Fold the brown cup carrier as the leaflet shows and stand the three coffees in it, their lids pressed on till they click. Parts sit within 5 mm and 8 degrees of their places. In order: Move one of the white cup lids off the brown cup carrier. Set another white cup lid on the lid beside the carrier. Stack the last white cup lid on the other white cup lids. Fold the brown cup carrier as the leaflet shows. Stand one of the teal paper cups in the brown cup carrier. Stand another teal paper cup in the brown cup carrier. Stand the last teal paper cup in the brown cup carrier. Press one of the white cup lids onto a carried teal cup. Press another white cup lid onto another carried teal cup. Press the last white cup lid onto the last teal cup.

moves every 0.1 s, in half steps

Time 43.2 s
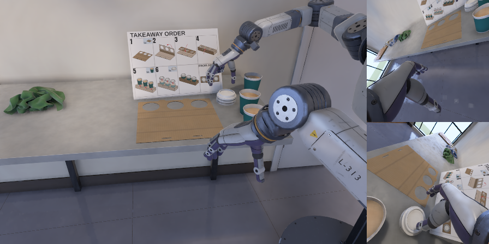C532 R535608502499600500401499485084t515497625i524596626m507596626r490540562l478539556e638545536 L526601365501600500566499425096t515512623i521394624m504394625r487393622l472396602e583575277

R400496462r500500502 L460536596501536501500
R397500459500502503500r500500502l500500502 L463538596501538501500
R400506462500502503500r500500502l500500502e398564479 L463536593501536501500
R403516461r500500502 L463536593500532500500
R413522465501502501500 L461538594500528500500
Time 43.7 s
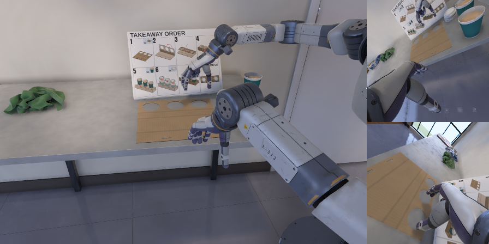C532 R511609493498600499401498487084t515497625i524596626m507597626r490540565l479539559e611564532 L517610388501600500541500409096t515512623i521394624m504394625r487393622l472396602e568581298

R433526472l500500501 L460540596501522501500
R460518485 L461540597501514501500
R484508494 L461540597500506503500
L466534585
L472528567
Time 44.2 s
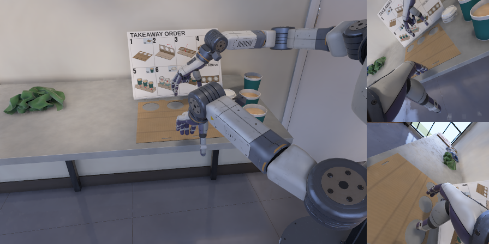C532 R501613489498600500401498487084t515497625i524596626m507597626r490540566l478539560e601569527 L506621414501600500529499404096t515512623i521394624m504394625r487393622l472396602e559583324

L482518541
L491508516
hold
hold
hold
L500500500t505497501i500497499m500499500
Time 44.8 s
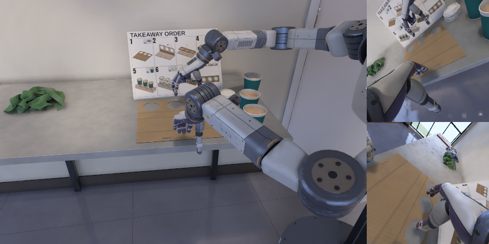C532 R501613489498600500401498487084t515497625i524596626m507597626r490540566l478539560e602569527 L504623418500600500530500405096t515512623i521394624m504394625r487393622l472396602e558584330

Lt534476501i501487494m500492499r500497499
Lt556446489i503478488m500478495r499488496l498496497
Lt551421468i505469477m500465486r497476488l494493495
Lt513414454i504476480m500469484r496473484l491487489
Lt484437462m500482487l491485486
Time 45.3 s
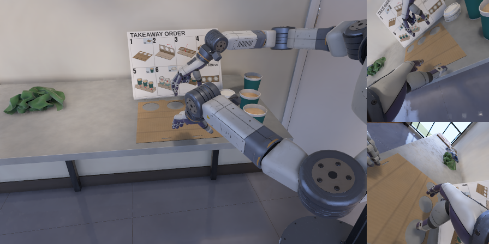C532 R501613489498600500401498487084t515497625i524596626m507597626r490540566l478539560e602569527 L504623418500600500530500405054t580430594i525364606m504358613r485369610l467390599e558584330

Lm500490491r498490492l494489489
Lt488489494m501493493r499493492
Lt494496498i501496496r499494493l498496496
Rm499499499 Lt496498500m500498498l498495494
Rt500498500i498503500m499484497 Lt498499500i501497496l499496495
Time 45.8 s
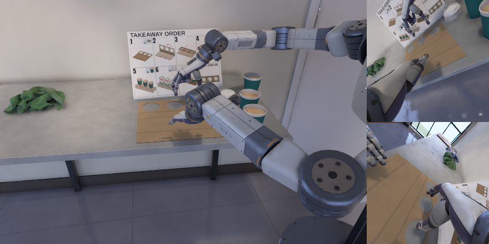C532 R501613489498600500401498487084t515497625i524596626m506596625r490540566l478539560e602569527 L504623418500600500530500405029t556397575i526359600m505346602r482356598l461380589e558584330

Rt500494499i495506499m498463484 Li500497496
Rt500492499i493508499m500453461
Rt500493498i494506498m501468456
Rt500496499m501487473
hold
